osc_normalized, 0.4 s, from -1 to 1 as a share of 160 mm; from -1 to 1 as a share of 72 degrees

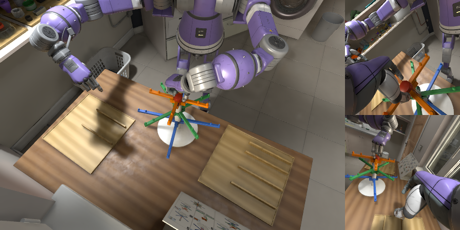R 479 -384 317, -11 24 -97, 68 73 10, 29, tips 15 16 125, 15 77 125, 6 43 74, -10 40 66. L 468 -63 293, -1 0 -100, 58 82 -1, 25, tips 15 -19 124, 15 -75 126, 7 -43 73, -10 -40 66. Base. Camera 930 -16 918, -51 -8 -86, -14 99 -1

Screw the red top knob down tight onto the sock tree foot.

[0.000, 0.000, 0.000, 0.000, 0.000, 0.000, 0.40, 0.000, 0.000, 0.000, 0.000, 0.000, 0.000, 0.000, 0.000, 0.000, 0.000, 0.000, 0.000, 0.004, -0.002, 0.025, 0.001, -0.004, 0.262, 0.50, 0.000, 0.000, 0.000, 0.000, 0.000, 0.000, 0.000, 0.000, 0.000, 0.000, 0.000, 0.000, 0.000, 0.000, 0.000]
